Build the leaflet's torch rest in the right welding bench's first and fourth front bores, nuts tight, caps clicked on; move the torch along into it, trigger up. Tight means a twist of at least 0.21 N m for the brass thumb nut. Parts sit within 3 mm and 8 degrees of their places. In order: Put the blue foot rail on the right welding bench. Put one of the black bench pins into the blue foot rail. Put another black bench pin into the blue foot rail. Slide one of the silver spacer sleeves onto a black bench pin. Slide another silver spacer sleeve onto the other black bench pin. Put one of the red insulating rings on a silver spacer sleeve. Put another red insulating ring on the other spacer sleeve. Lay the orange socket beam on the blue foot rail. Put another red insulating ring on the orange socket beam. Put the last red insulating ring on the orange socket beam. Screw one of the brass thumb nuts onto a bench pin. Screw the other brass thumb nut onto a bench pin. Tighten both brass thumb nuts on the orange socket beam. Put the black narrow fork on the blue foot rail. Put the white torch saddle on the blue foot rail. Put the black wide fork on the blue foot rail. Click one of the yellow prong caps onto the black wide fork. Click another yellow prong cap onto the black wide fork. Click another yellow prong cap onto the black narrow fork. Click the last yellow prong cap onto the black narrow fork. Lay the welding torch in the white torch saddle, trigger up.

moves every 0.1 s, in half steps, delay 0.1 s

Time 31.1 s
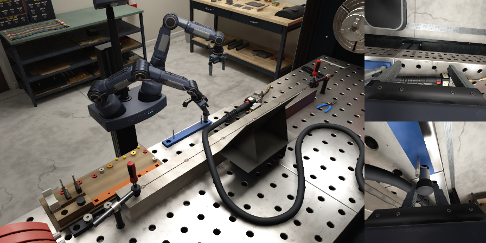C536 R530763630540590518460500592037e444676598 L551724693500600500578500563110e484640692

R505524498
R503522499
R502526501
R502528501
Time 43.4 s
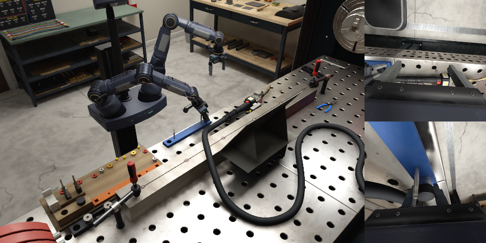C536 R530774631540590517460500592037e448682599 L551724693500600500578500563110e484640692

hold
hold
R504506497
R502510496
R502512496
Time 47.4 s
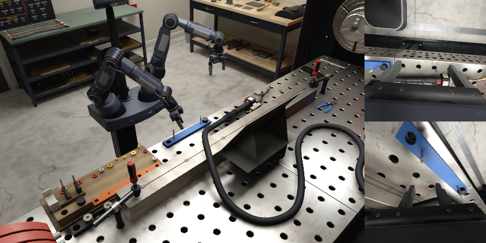C536 R489754586536593500501499600047e414653584 L551724693500600500578500563110e484640692

R427500412499522506500
R429498413499522506500
R427498412500522504503
R428500415500522504500
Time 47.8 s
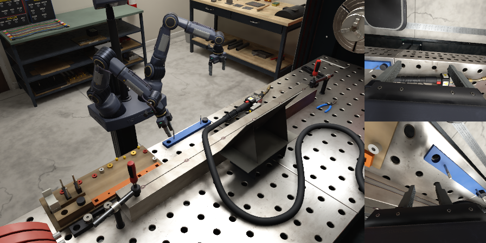C536 R473754569533594495517500599047e403650580 L551724693500600500578500563110e484640692

R430500416500522504500
R430498416502520505500
R427498412502520505500
R427498412500522504500
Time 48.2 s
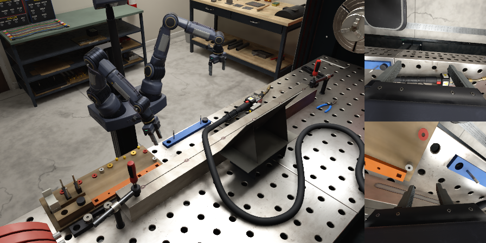C536 R457753552530595491533499595050e393649576 L551724693500600500578500563110e484640692

R430498416500522504500
R428500415502522505500
R426500414502522505500
R426498411500522504500
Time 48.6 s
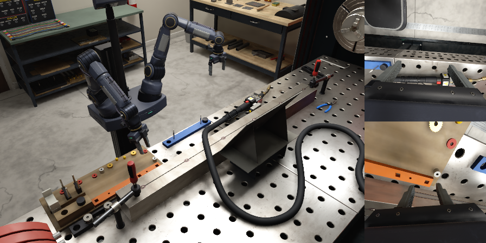C536 R440753534525596487548499588050e386650573 L551723693500600500578500563110e484640692

R426498414501522503500
R426498414503522504500
R423498412503522504500
R426498414503522504500
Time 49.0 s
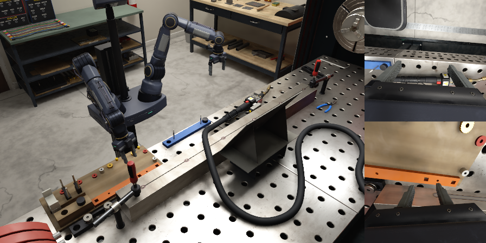C536 R424752517520597485562500579050e382652569 L551723693500600500578500563110e484640692

R424500410503522504500
R427500412503522504500
R425498413503522504500
R423498412503522504500
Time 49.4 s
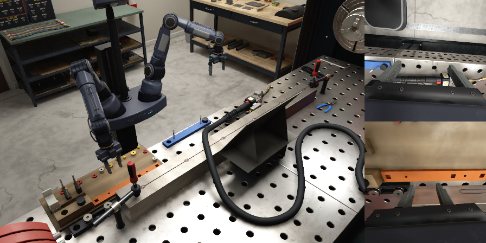C536 R408752499516597484573500568050e379657562 L551723693500600500578500563110e484640692

R425500413501522503500
R426500411501522503500
R424498410503522504500
R432498417504520502500
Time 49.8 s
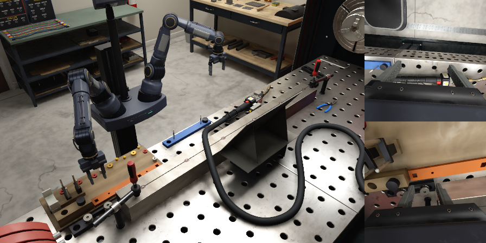C536 R391751482511598483584500555050e377666554 L551723693500600500578500563110e484640692

R441500424502516501500
R452500434500514500500
R460496444499512502500
R477496460
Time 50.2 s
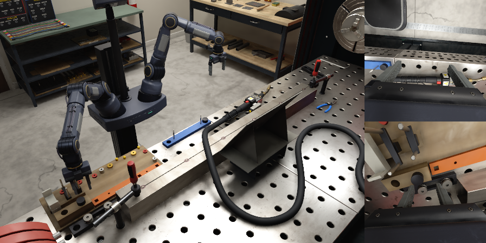C536 R378751468508598484590500544050e375679546 L551723693500600500578500563110e484640692

hold
hold
hold
hold
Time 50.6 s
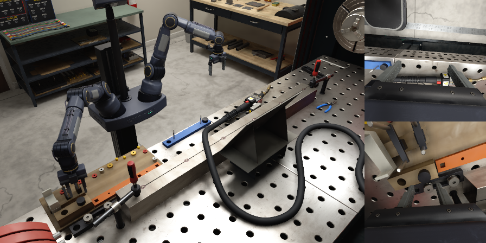C536 R376751465507599484591500541050e374683544 L551723693500600500578500563110e484640692

hold
R498494483
R497494480
hold
hold
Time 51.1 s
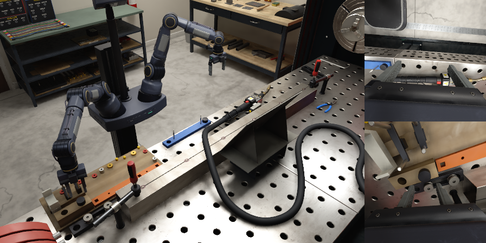C536 R375750465507598484591500541050e374683544 L551723693500600500578500563110e484640692

hold
R498508483
R499520486
R498536487
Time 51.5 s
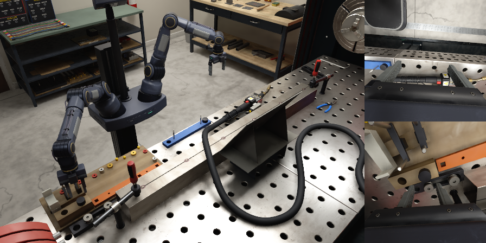C536 R375751465507598484591500541050e374684544 L551723693500600500578500563110e484640692

R498546487500502500500
R496550486
R497542485
R499530486
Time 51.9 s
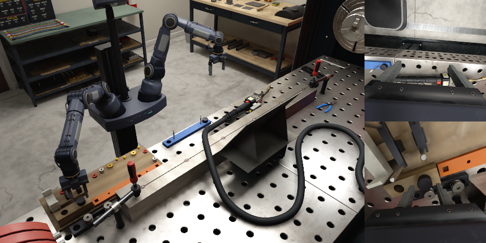C536 R375761465507599484591500541050e374686543 L551723693500600500578500563110e484640692

R499520486
R499508486
R499502486
hold
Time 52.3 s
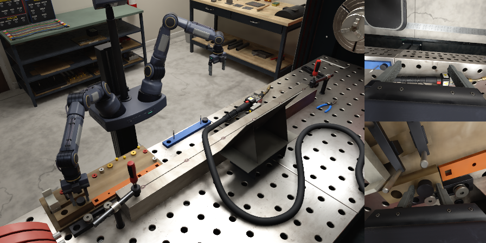C536 R375766465507598484591500541050e374688542 L551723693500600500578500563110e484640692

R499500486500500500460
R499500486500500500460
R499502486500500500460
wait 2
R498500487500500500461
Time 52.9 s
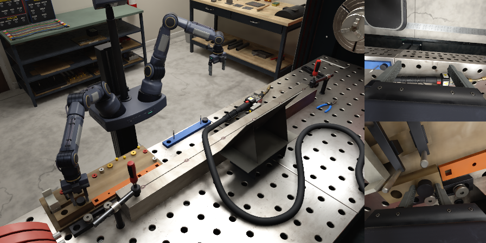C536 R375766465507598484591500541039e374688542 L551723693500600500578500563110e484640692

hold
hold
R499500486
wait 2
R499484486
R499466486
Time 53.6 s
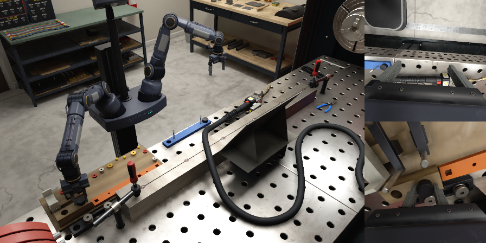C536 R375766465507598484591500541037e374688542 L551723693500600500578500563110e484640692

R499436486
R501418489
R510416503500496500500
R524428518500490500500
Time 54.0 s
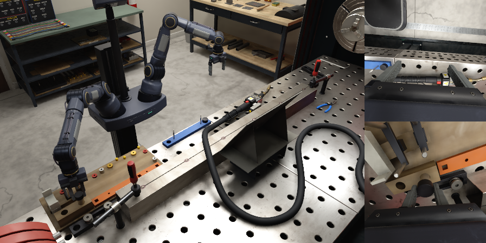C536 R375754465507598484591500541037e374683544 L551723693500600500578500563110e484640692

R546460546502480501500e482374582
R563492569502470501500
R569510582502466501500
R567510581502468501500
